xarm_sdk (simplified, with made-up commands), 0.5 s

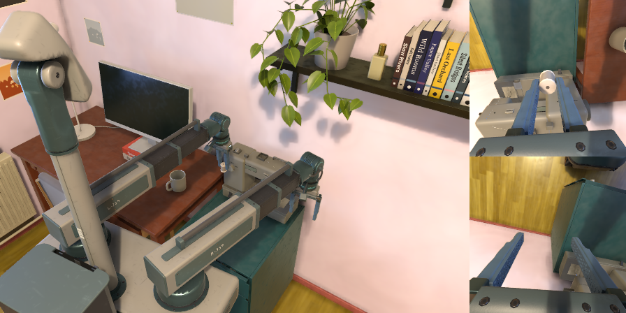R 589 -356 338, 0 0 -100, 0 100 0, 80. L 708 42 340, 10 -1 -99, 14 99 0, 27. Camera -418 -552 1361, 72 34 -61, 44 -90 1
right.set_servo_cartesian([588.8, -356.4, 338.4, 180.0, -0.1, 180.0])
right.set_gripper_position(850)
left.set_servo_cartesian([707.9, 42.0, 339.7, 180.0, 5.9, 171.9])
left.set_gripper_position(284)

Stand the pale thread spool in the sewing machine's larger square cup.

right.set_servo_cartesian([588.8, -356.4, 338.3, 180.0, -0.1, 180.0])
left.set_servo_cartesian([743.7, 23.6, 340.1, 179.9, 5.9, 171.9])
left.set_gripper_position(221)
